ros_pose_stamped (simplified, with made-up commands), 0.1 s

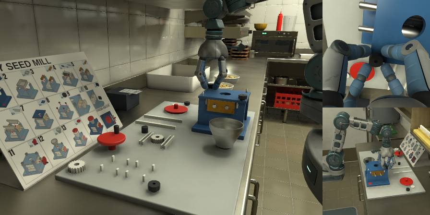R 477 -214 1002, 0 0 -100, 62 78 0, 32, tips 0 -26 157, 26 0 157, 0 26 158, -26 0 157. Base. Camera 308 717 1199, 35 -89 -30, -93 -37 1
pose: {position: {x: 0.4770, y: -0.2142, z: 1.0018}, orientation: {x: -0.330, y: -0.944, z: 0.000, w: 0.000}}
gripper: {position: 0.0323}
thumb: {thumb_x: 0.0000, thumb_y: -0.0256, thumb_z: 0.1573}
index: {index_x: 0.0256, index_y: 0.0000, index_z: 0.1573}
middle: {middle_x: 0.0000, middle_y: 0.0258, middle_z: 0.1576}
ring: {ring_x: -0.0258, ring_y: 0.0000, ring_z: 0.1573}
base: {forward: 0.0000, left: 0.0000, turn_left: 0.000}

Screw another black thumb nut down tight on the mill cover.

pose: {position: {x: 0.4763, y: -0.2151, z: 1.0016}, orientation: {x: -0.083, y: -0.997, z: 0.000, w: 0.000}}
gripper: {position: 0.0318}
thumb: {thumb_x: 0.0000, thumb_y: -0.0256, thumb_z: 0.1572}
index: {index_x: 0.0253, index_y: 0.0000, index_z: 0.1573}
middle: {middle_x: 0.0000, middle_y: 0.0256, middle_z: 0.1576}
ring: {ring_x: -0.0251, ring_y: 0.0000, ring_z: 0.1576}
base: {forward: 0.0002, left: 0.0000, turn_left: 0.000}
